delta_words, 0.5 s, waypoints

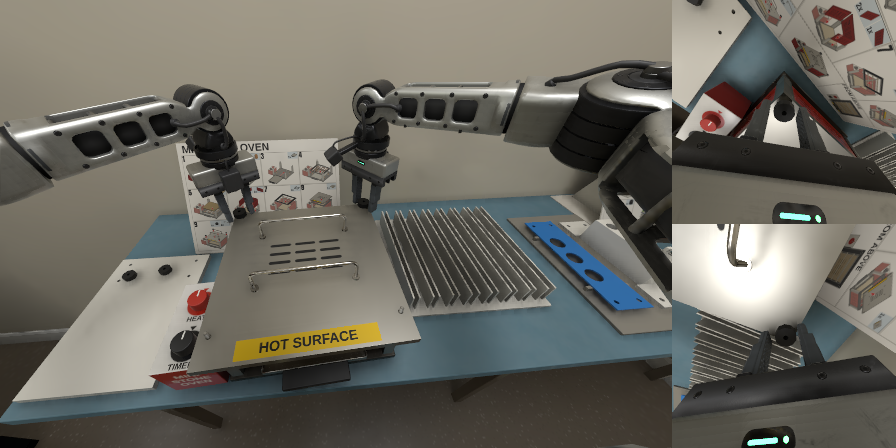R 67 310 421, 0 100 0, -69 0 72, 37. L -212 309 384, -1 100 0, 78 0 63, 37. Base. Head -8 42. Camera 1348, 0 67 74, 100 0 0

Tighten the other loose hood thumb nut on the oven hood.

R right 0 ccw 65 L right 0 ccw 65 B500500500 E500499
